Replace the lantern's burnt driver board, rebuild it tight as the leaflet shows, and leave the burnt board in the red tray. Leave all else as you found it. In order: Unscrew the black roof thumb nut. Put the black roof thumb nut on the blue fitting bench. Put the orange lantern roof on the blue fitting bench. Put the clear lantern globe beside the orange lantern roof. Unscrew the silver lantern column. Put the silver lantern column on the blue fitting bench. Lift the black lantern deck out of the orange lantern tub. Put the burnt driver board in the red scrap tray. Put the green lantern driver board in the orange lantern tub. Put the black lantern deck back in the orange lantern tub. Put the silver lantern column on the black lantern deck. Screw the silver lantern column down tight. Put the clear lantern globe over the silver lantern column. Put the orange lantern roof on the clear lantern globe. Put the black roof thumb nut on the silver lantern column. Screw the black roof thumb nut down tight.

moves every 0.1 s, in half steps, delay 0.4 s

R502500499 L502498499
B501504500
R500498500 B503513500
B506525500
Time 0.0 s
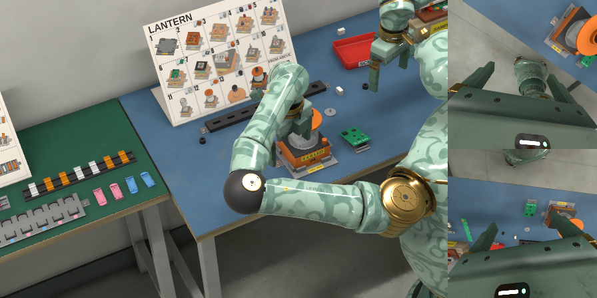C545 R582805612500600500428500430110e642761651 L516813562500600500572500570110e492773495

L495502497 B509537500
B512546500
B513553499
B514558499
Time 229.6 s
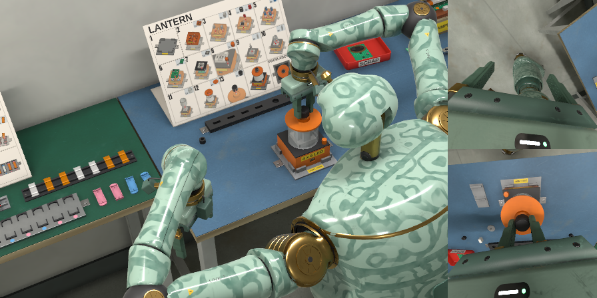C545 R529828608500600500411500454029e600772626 L462813501500600500546500589110e447776432

R502500499499614498500
R502500499499612498500e498504501
R502498499498612501500
R502498499498614501500
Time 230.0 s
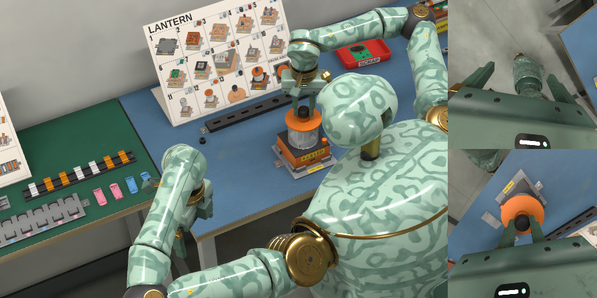C545 R529828608500600500402500520029e600774627 L462813501500600500546500589110e447776432

R502500499499614498500
R500500500499612498500
R502500499498610501500
R503498500498612501500
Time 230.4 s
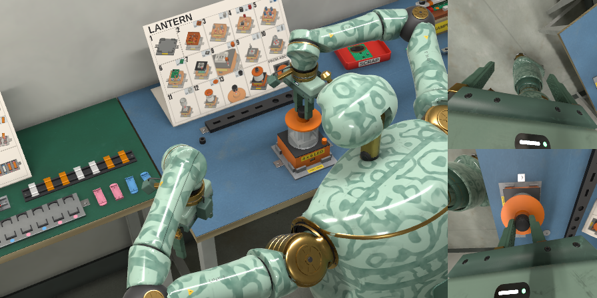C545 R529828608500600500451500587029e600776627 L462813501500600500546500589110e447777432

R502500499497612500500
R500500500499612498500
R500500500499612498500
R502500499500612500500
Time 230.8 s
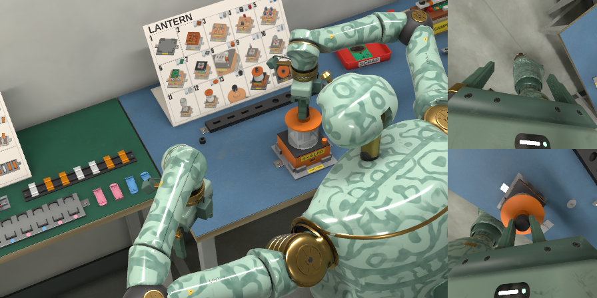C545 R529828608499600500544500590029e599780628 L462813501500600500546500589110e447777432

R502498499500612500500
R500500500498612501500
R500500500498612501500
R501498502500610500500
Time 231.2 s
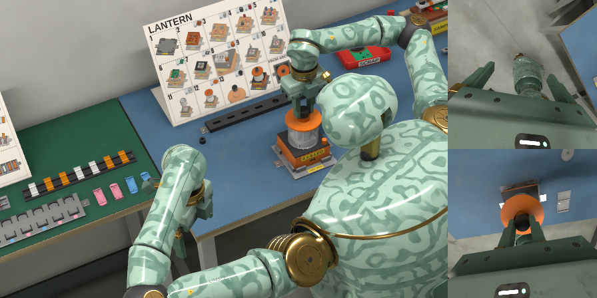C545 R529828608500600500597500525029e598784629 L462813501500600500546500589110e447777432

R501498502500612500500
R502500499500610500500
R502500499500594500500
R501498502500572500500
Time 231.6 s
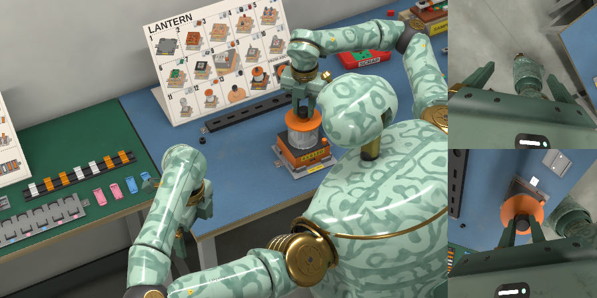C545 R529829608500600499588500452029e598787629 L462813501500600500546500589110e447777432

R501498502500538500500
R500500500500512500500
hold
hold
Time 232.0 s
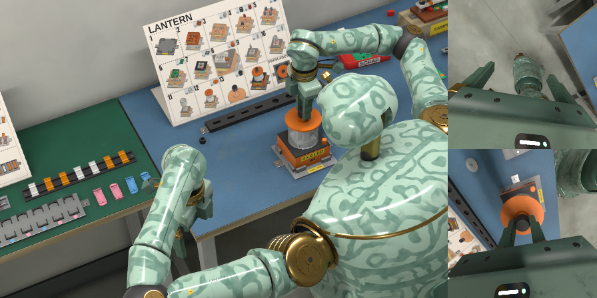C545 R529829608500600500527500404029e597792629 L462813501500600500546500589110e447777432

R502498499500496500511
R503498500500488500500
R500500500500464500500
R500500500500440500500
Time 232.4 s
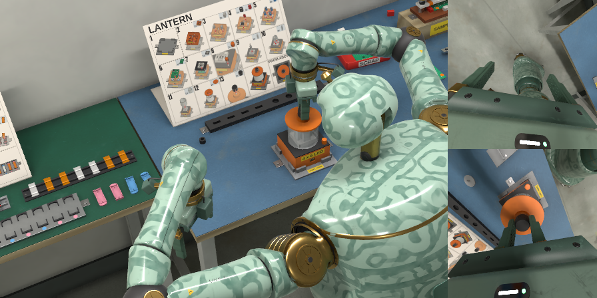C545 R529829608500600500509500400029e596792629 L462813501500600500546500589110e447777432

R502498499500416500500
R502498499501398502500
R502498499501388502500
R502498499500388500500
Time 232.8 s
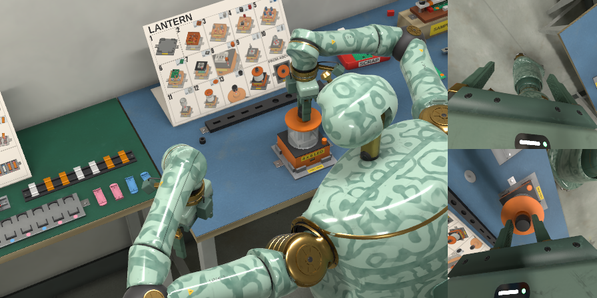C545 R529829609500600500529500404040e597791629 L462813501500600500546500589110e447777432

R500500500500388500500
R500500500500388500500
R502498499501388502500
R502498499501388502500
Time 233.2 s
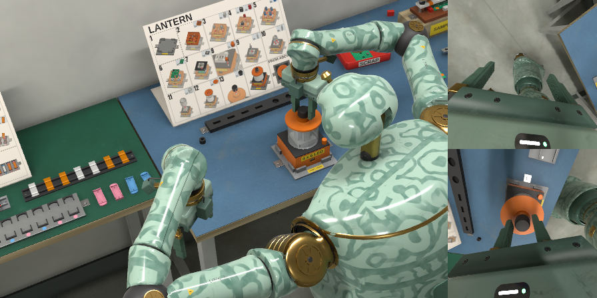C545 R529829608499600500582500443040e598788629 L462813501500600500546500589110e447777432

R502498499500388500500
R500498500500388500500
R500500500501386502500
R502500499501388502500
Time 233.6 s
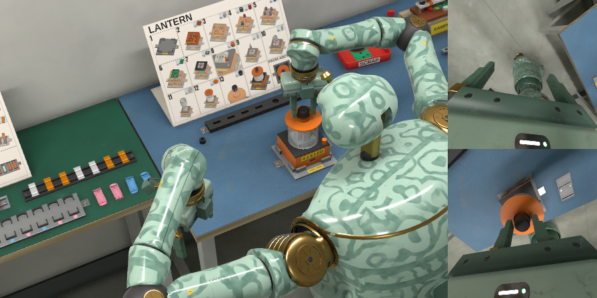C545 R529829609500600499597501525040e599783629 L462813501500600500546500589110e447777432

R502498499500390500500
R500498500500388500500
R500498500501388502500
R502500499501388502500
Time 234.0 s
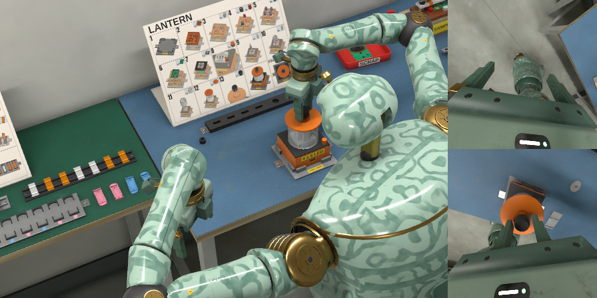C545 R529829609500600499544501590040e599780628 L462813501500600500546500589110e447777432

R502498499500390500500
R500498500500388500500
R500498500500388500500
R502500499501390502500
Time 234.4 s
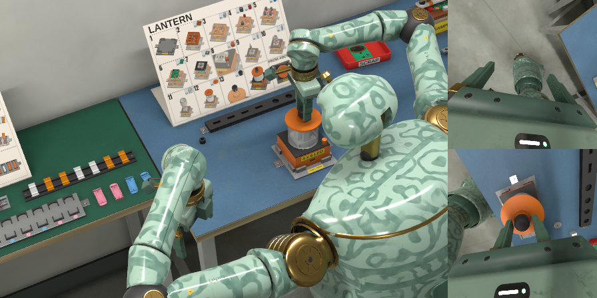C545 R529829609500600500451500587040e600776627 L462813501500600500546500589110e447777432

R502500499501386502500
R502500499500390500500
R500498500500406500500
R500498500500430500486
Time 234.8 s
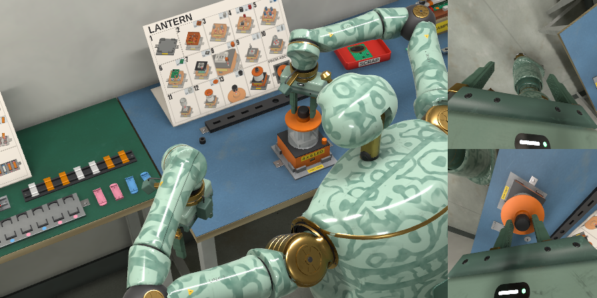C545 R529829609500600499405500531040e600774627 L462813501500600500546500589110e447777432

R502498499500464500500
R502498499500498500500
R502500499500534500500
R502498499500560500500
